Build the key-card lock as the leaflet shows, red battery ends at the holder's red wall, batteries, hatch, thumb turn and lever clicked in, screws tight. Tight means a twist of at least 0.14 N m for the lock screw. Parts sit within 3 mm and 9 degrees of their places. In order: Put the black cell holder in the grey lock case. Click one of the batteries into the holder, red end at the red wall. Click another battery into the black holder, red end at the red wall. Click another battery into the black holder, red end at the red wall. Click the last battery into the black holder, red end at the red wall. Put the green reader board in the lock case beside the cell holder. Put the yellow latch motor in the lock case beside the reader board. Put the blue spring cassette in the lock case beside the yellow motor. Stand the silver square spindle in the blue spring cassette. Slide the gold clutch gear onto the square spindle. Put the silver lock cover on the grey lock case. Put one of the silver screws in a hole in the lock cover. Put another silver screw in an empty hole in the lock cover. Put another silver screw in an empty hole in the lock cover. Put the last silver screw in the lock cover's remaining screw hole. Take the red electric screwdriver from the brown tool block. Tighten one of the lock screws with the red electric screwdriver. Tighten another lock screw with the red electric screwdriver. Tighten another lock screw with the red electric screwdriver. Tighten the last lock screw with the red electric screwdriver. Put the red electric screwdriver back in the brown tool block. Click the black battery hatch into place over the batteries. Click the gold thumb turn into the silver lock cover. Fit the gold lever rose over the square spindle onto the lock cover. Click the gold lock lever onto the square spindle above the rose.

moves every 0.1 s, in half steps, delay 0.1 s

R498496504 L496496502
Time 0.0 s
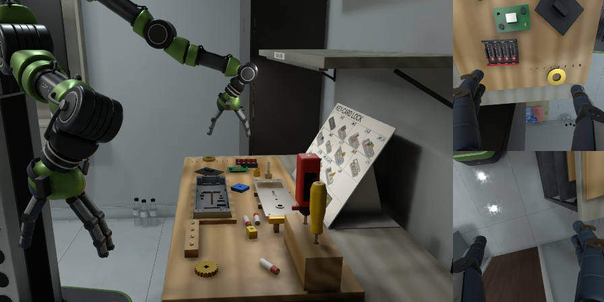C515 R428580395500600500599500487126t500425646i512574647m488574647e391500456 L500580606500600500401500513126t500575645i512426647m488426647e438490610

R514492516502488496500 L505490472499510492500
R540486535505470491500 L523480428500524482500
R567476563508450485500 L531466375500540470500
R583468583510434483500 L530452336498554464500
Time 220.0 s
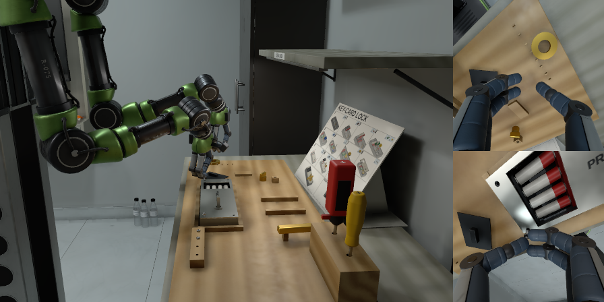C515 R478598534494599513462510408000t500492630i512508631m488504629e407555458 L492590591500600501561499579021t500520645i512481646m488481646e398555563

hold
R498500496
hold
hold
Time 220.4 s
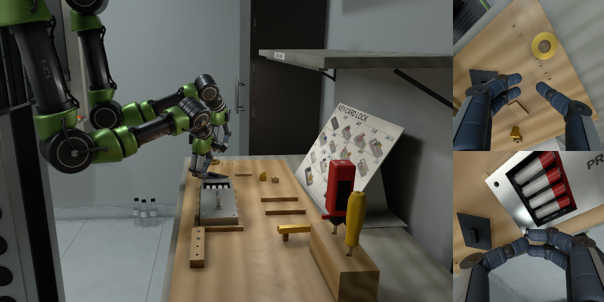C515 R479598533494599513462510408000t500492630i512508631m488504629e406555458 L492590591500600501561499579021t500520645i512481646m488481646e398555563

hold
R498498500497500496500
R498498500493500493500
R498498502491500489500
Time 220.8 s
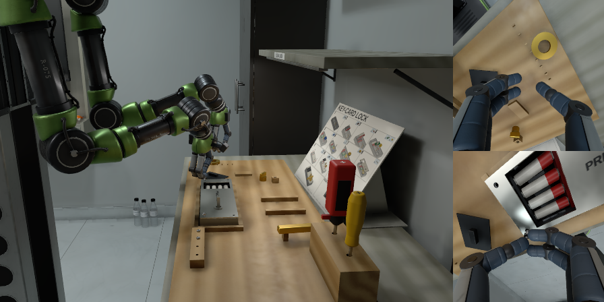C515 R479598533496599512462509408000t500492630i512508631m488504629e406555458 L492590591500600501561499579021t500520645i512481646m488481646e398555563

R498498502491500489500
R498498502493500493500
R498498500
hold
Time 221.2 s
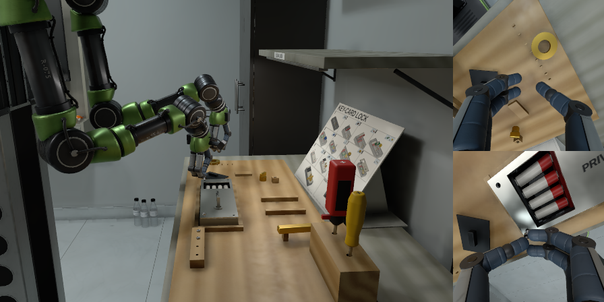C515 R479598534501600507463506408000t500492630i512508631m488504629e406555458 L492590591500600501561499579021t500520645i512481646m488481646e398555563

hold
R498500498
R498502500
R496504500
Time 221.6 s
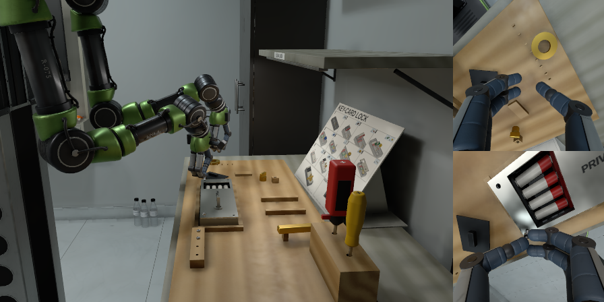C515 R479598533501600506462506408000t500492630i512508631m488504629e406555459 L492590591500600501561499579021t500520645i512481646m488481646e398555563

R496506500
R498508498
R498510498
hold
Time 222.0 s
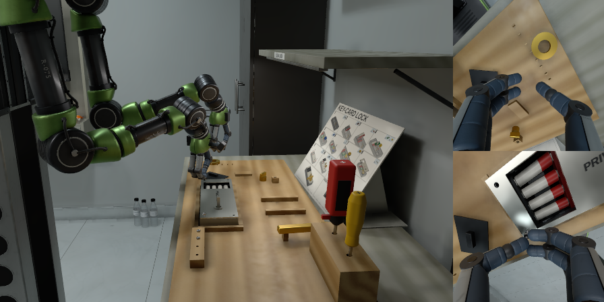C515 R478600533501600506462506408000t500492630i512508631m488504629e406555458 L492590591500600501561499579021t500520645i512481646m488481646e398555563

hold
Rt500504497i500496498m500499500
hold
Rt500503498i500497498m500500501
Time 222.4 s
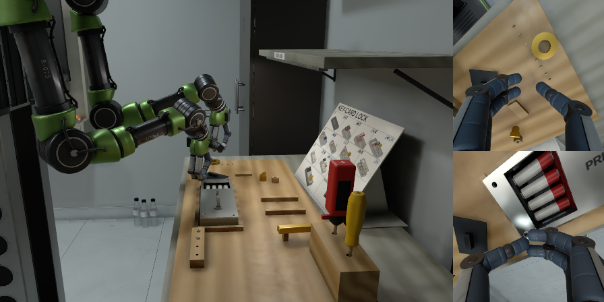C515 R478600533501600506462506408000t500493630i512507631m488504629e406555458 L492590591500600501561499579021t500520645i512481646m488481646e398555563

hold
hold
R500494500t500502499i500498499
R500492500t500499500i500499500m500500499
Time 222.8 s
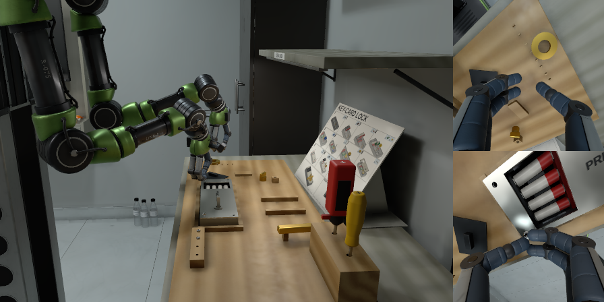C515 R478600533501600506462506408000t500493630i512508631m488504630e406555458 L492590591500600501561499579021t500520645i512481646m488481646e398555563

R500484500t500498500i500502500m500501499
R498482496t500494500i500505500m500506500
R497480477t500492500i500508500m500510501
R497484455498500500500
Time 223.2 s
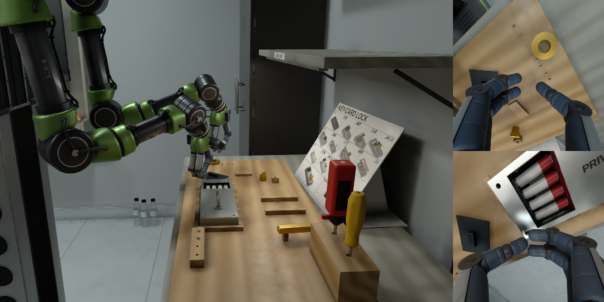C515 R479598533501600506462506408005t500488630i512511631m488508630e406555458 L492590591500600501561499579021t500520645i512481646m488481646e398555563

R498488421496500502500m500506501
R499492391494500501500m500503500
R498496365494500501500
R498498351492500503500
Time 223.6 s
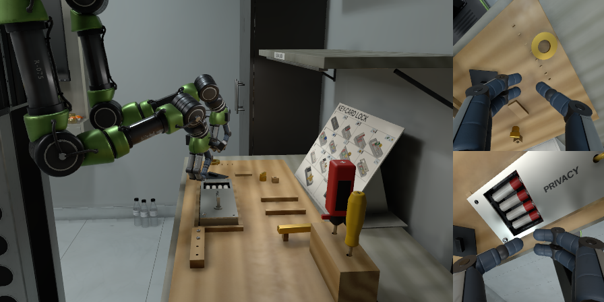C515 R479596519500600504462504407013t500484630i512515631m488514631e402555455 L492590591500600501561499579021t500520645i512481646m488481646e398555563

R499500345492500503500
R499502343490500503500
R499502343492500503500
R499502343490500503500
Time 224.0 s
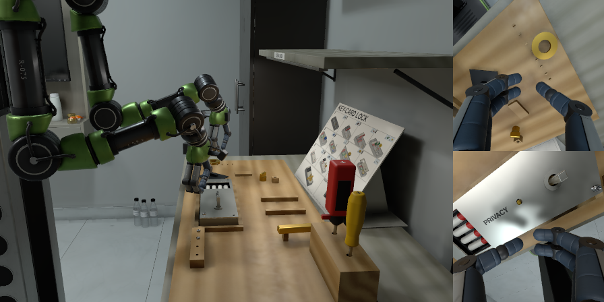C515 R479596493499600500462500407014t500484630i512515631m488515630e393556450 L492590591500600501561499579021t500520645i512481646m488481646e398555563

R499502343490500503500
R499504343490500503500
R498510349492500503500
R499518359492500503500
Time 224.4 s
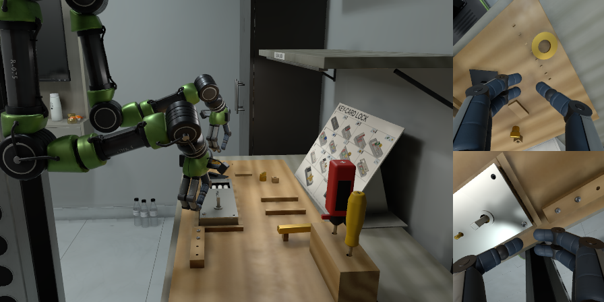C515 R479597466497600496462495408014t500484630i512515631m488515630e389555451 L492590591500600501561499579021t500520645i512481646m488481646e398555563

R500534387492500501500
R500544417492500501500
R500536454
hold
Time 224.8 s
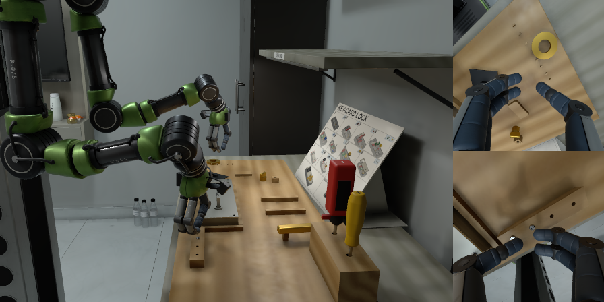C515 R479603447496600492462491408014t500484630i512515631m488515630e390555452 L492590591500600501561499579021t500520645i512481646m488481646e398555563

hold
R498500500
hold
hold
